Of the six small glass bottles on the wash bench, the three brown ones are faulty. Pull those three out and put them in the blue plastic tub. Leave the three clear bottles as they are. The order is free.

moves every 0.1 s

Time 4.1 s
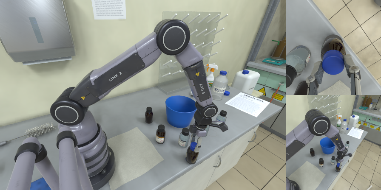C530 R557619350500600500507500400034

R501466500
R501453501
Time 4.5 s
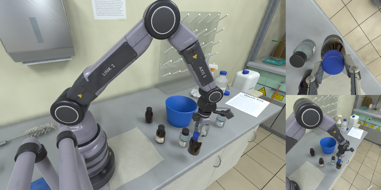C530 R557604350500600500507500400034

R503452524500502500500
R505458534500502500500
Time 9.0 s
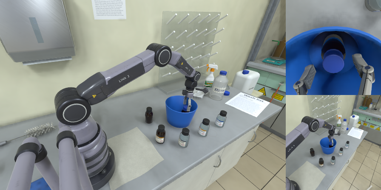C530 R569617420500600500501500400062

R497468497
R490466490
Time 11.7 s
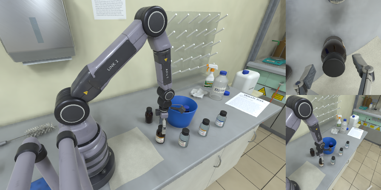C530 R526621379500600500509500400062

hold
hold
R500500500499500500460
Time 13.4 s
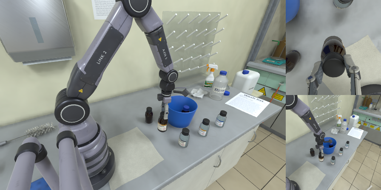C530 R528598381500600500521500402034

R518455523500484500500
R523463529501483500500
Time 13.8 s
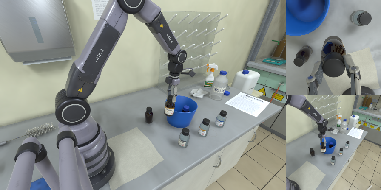C530 R538583394499600500543500410034

R532486541500484500500
R532493541500486500500
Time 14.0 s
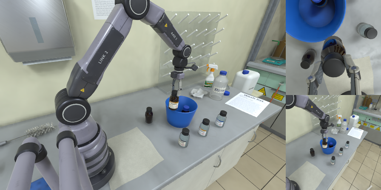C530 R545581402499600500553500415034

R531499541500490499500
R526505534501494499500
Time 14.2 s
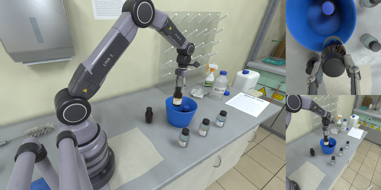C530 R551581411500600499558500419034

R518508522
R509507511
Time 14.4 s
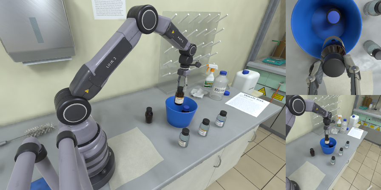C530 R554583414500600500559500419034

R504503505
R501501501
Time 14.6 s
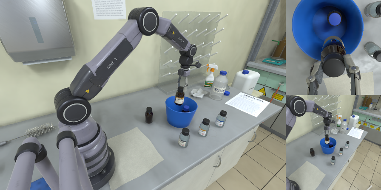C530 R555584415500600500559500419034

hold
hold
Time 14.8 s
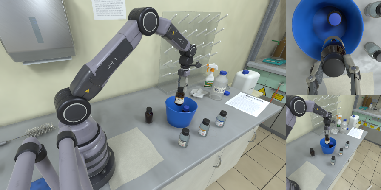C530 R555584415500600500559500419034

R500506500
R500515500
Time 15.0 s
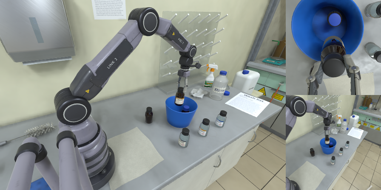C530 R555585415500600500559500419034

R499527500
R499537500
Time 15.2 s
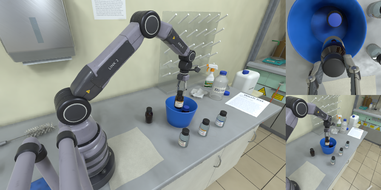C530 R555592415500600500559500419034

R500542500
R500543500
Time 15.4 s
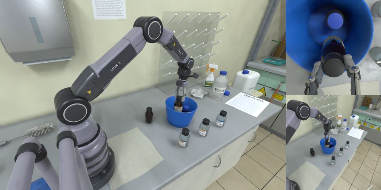C530 R555601415500600500559500419034

R500541500
R500539500
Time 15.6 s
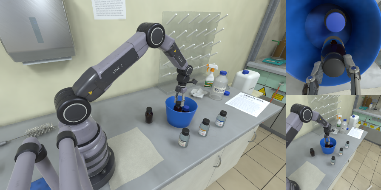C530 R555609415500600500559500419034

R500532500
R499524500
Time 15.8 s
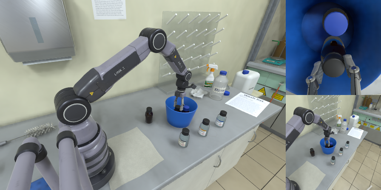C530 R555616415500600500559500419034

R500514500
R500508500
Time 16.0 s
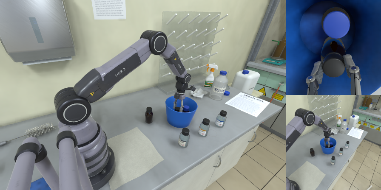C530 R555619415500600501559500419034

hold
R500501500
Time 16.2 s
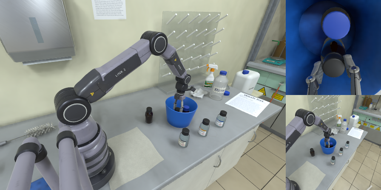C530 R555619415500600500559500419034

hold
hold
R500500500500500500528
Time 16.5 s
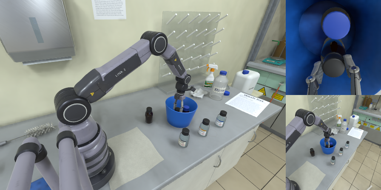C530 R555619415500600500559500419034

hold
hold
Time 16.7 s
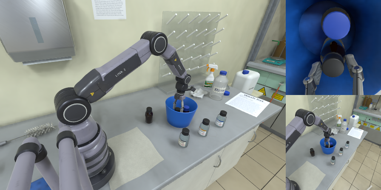C530 R555619415500600500559500419040

hold
hold
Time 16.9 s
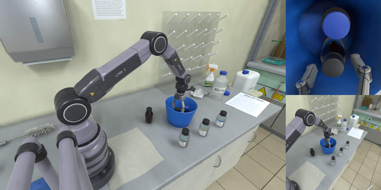C530 R555619415500600500559500419060

hold
hold
hold
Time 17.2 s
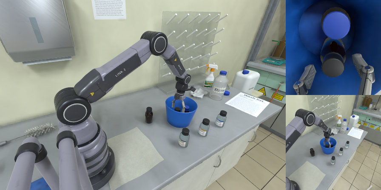C530 R555619415500600500559500419062

R500497500
R500490500
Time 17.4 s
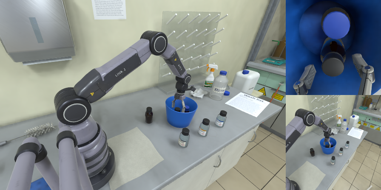C530 R555618415500600500559500419062

R499479500
R498468500
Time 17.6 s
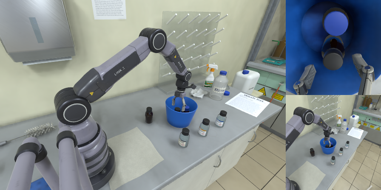C530 R555615415500600500559500419062

R489465501
R475470502500499500500
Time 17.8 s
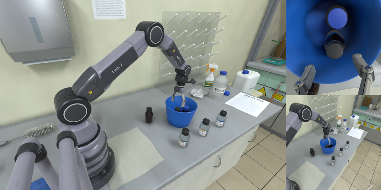C530 R552606415500600500559500419062

R462479503
R454488503499498500500
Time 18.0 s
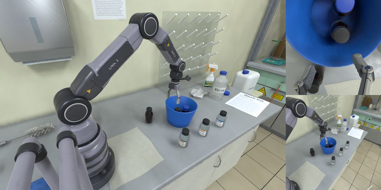C530 R545603416500600500560500420062

R449496503499497500500
R448501504
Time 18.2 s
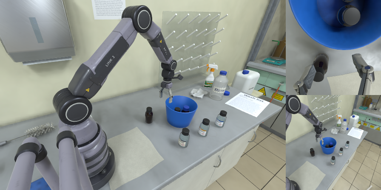C530 R535602417500600500561499421062

R449506504500498501500
R452510503
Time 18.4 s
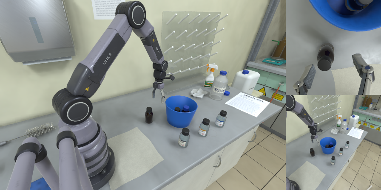C530 R524603418500600500563500422062

R461512502500499500500
R475512502
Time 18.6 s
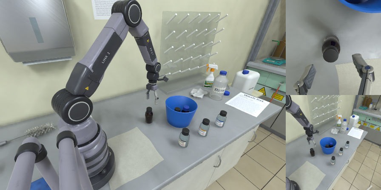C530 R515605418500600500563500422062

R487509501
hold
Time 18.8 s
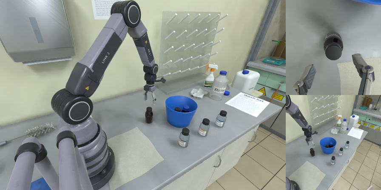C530 R512608419500600500563500423062

R499501500
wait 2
R500507500
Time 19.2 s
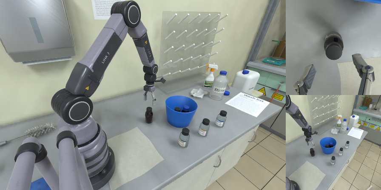C530 R512608419500600500563500423062

R500514500
R500522499
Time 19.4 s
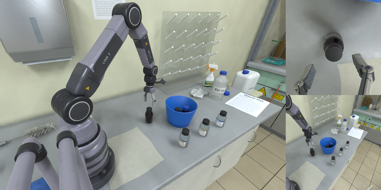C530 R512610419500600500563500423062

R500527499
R500524500
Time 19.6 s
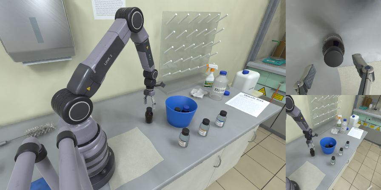C530 R512614419500600500563500423062

R500516500
R500507500
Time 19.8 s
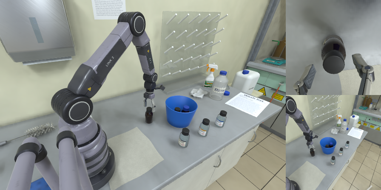C530 R512620419500600500563500423062

hold
hold
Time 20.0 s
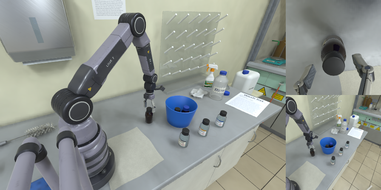C530 R512620419500600500563500423062

R500500500500500500460
R500500500500500500460
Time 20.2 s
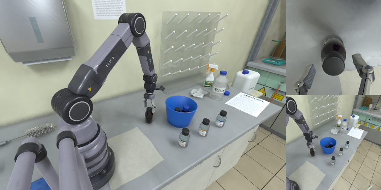C530 R512620419500600500563500423062

R500500500500500500460
R500500500500500500460
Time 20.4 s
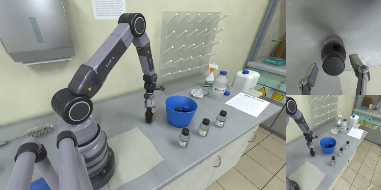C530 R512620419500600500563500423053

R500500500500500500460
R500500500500500500460
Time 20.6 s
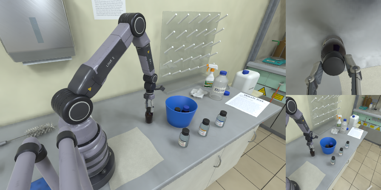C530 R512620419500600500563500423034

hold
hold
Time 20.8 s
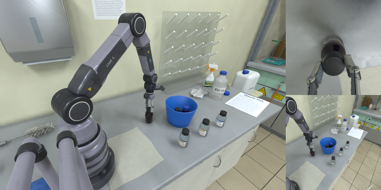C530 R512620419500600500563500423034

R500499500
R500492500
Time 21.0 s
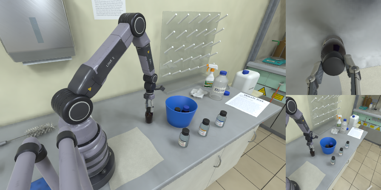C530 R512620419500600500563500423034

R500482500500499500500
R501466500500496500500
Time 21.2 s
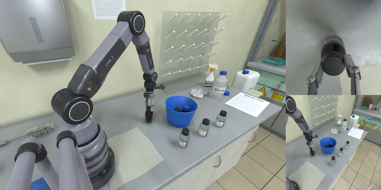C530 R512617419500600500564500423034

R501452500500491500500
R503444501501483500500
